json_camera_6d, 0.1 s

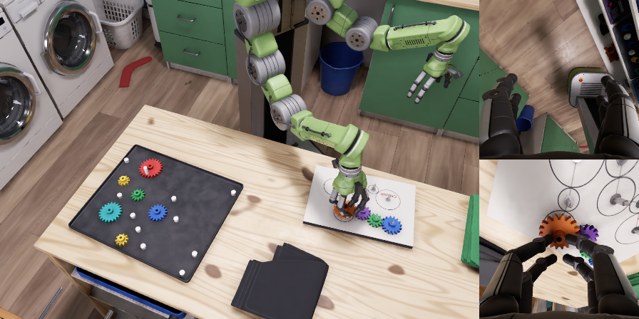R 331 150 1245, 13 78 61, 93 -32 21, 16, tips 19 -16 147, 18 17 147, -18 13 145, -18 -11 145. L 697 -258 1518, 4 62 78, -85 43 -30, 126, tips 18 74 147, 18 -74 147, -18 -74 147, -18 74 147. Base. Camera 1148, -4 -62 -78
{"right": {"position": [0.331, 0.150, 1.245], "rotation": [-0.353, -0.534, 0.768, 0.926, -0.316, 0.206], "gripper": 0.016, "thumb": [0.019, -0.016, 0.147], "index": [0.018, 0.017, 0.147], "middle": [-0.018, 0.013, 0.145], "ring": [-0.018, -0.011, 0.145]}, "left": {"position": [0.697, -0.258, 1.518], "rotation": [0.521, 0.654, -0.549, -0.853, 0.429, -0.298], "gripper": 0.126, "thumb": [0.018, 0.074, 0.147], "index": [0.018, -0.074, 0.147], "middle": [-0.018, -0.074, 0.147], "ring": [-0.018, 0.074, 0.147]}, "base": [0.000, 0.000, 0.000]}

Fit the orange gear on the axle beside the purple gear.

{"right": {"position": [0.331, 0.158, 1.256], "rotation": [-0.353, -0.533, 0.769, 0.926, -0.316, 0.207], "gripper": 0.001, "thumb": [0.019, -0.013, 0.146], "index": [0.018, 0.011, 0.145], "middle": [-0.018, 0.013, 0.145], "ring": [-0.018, -0.011, 0.145]}, "left": {"position": [0.697, -0.258, 1.518], "rotation": [0.521, 0.653, -0.550, -0.853, 0.429, -0.298], "gripper": 0.126, "thumb": [0.018, 0.074, 0.147], "index": [0.018, -0.074, 0.147], "middle": [-0.018, -0.074, 0.147], "ring": [-0.018, 0.074, 0.147]}, "base": [0.000, 0.000, 0.000]}
